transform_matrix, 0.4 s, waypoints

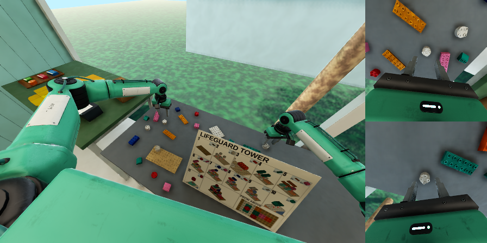R 636 -369 53, 1 -1 -100, -27 96 -1, 48. L 667 297 92, 0 -1 -100, 0 100 -1, 48. Base. Head 15 48. Camera 133 20 671, 64 17 -75, 26 -97 0
right matrix: -0.964 -0.266 0.006 0.636 -0.266 0.964 -0.010 -0.369 -0.004 -0.011 -1.000 0.053; gripper: 0.048
left matrix: -1.000 0.001 -0.004 0.667 0.002 1.000 -0.006 0.297 0.004 -0.006 -1.000 0.092; gripper: 0.048
base: 0.000 0.000 0.000
head: 0.261 0.836

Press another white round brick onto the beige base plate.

right matrix: -0.964 -0.266 0.007 0.636 -0.266 0.964 -0.009 -0.369 -0.004 -0.011 -1.000 0.053
left matrix: -1.000 0.001 -0.001 0.668 0.001 1.000 -0.004 0.299 0.001 -0.004 -1.000 0.054
head: 0.259 0.836
